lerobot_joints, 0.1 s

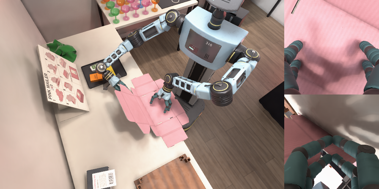R joints 43 39 -37 53 -69 93 -67, 515 -233 875, -11 86 -50, -48 -49 -73, 0, tips 19 -5 130, 19 8 130, -19 7 130, -19 -6 130. L joints 95 6 -121 106 -121 69 27, 428 -15 842, 44 4 -90, 9 -100 0, 93, tips 19 53 131, 19 -55 132, -19 -64 129, -19 65 129. Torso joints 699. Base. Camera 895 227 1886, -38 -32 -87, -67 74 2
{"right_j1.pos": 43.3, "right_j2.pos": 39.2, "right_j3.pos": -36.8, "right_j4.pos": 53.1, "right_j5.pos": -69.2, "right_j6.pos": 93.4, "right_j7.pos": -67.1, "right_grip.pos": 0, "right_thumb_x.pos": 18.6, "right_thumb_y.pos": -5.0, "right_thumb_z.pos": 130.1, "right_index_x.pos": 18.6, "right_index_y.pos": 8.0, "right_index_z.pos": 130.4, "right_middle_x.pos": -18.6, "right_middle_y.pos": 6.8, "right_middle_z.pos": 130.5, "right_ring_x.pos": -18.6, "right_ring_y.pos": -6.4, "right_ring_z.pos": 129.9, "left_j1.pos": 94.8, "left_j2.pos": 5.9, "left_j3.pos": -120.6, "left_j4.pos": 105.8, "left_j5.pos": -120.8, "left_j6.pos": 69.2, "left_j7.pos": 26.7, "left_grip.pos": 83, "left_thumb_x.pos": 18.7, "left_thumb_y.pos": 53.3, "left_thumb_z.pos": 131.2, "left_index_x.pos": 18.6, "left_index_y.pos": -55.5, "left_index_z.pos": 131.5, "left_middle_x.pos": -18.6, "left_middle_y.pos": -64.3, "left_middle_z.pos": 128.9, "left_ring_x.pos": -18.6, "left_ring_y.pos": 64.5, "left_ring_z.pos": 128.7, "t1.pos": 698.6, "forward.pos": 0.0, "left.pos": 0.0, "turn_left.pos": 0.0}

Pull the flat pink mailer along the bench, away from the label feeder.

{"right_j1.pos": 39.6, "right_j2.pos": 47.4, "right_j3.pos": -33.7, "right_j4.pos": 58.0, "right_j5.pos": -65.3, "right_j6.pos": 97.6, "right_j7.pos": -67.7, "right_grip.pos": 0, "right_thumb_x.pos": 18.6, "right_thumb_y.pos": -3.5, "right_thumb_z.pos": 129.5, "right_index_x.pos": 18.6, "right_index_y.pos": 5.0, "right_index_z.pos": 129.3, "right_middle_x.pos": -18.6, "right_middle_y.pos": 4.5, "right_middle_z.pos": 129.2, "right_ring_x.pos": -18.6, "right_ring_y.pos": -3.2, "right_ring_z.pos": 128.7, "left_j1.pos": 97.1, "left_j2.pos": 9.3, "left_j3.pos": -119.2, "left_j4.pos": 109.4, "left_j5.pos": -118.1, "left_j6.pos": 70.0, "left_j7.pos": 26.4, "left_grip.pos": 76, "left_thumb_x.pos": 18.7, "left_thumb_y.pos": 48.3, "left_thumb_z.pos": 131.2, "left_index_x.pos": 18.6, "left_index_y.pos": -51.5, "left_index_z.pos": 130.5, "left_middle_x.pos": -18.6, "left_middle_y.pos": -55.2, "left_middle_z.pos": 131.5, "left_ring_x.pos": -18.6, "left_ring_y.pos": 53.6, "left_ring_z.pos": 130.8, "t1.pos": 698.3, "forward.pos": 0.1, "left.pos": 0.1, "turn_left.pos": 0.0}
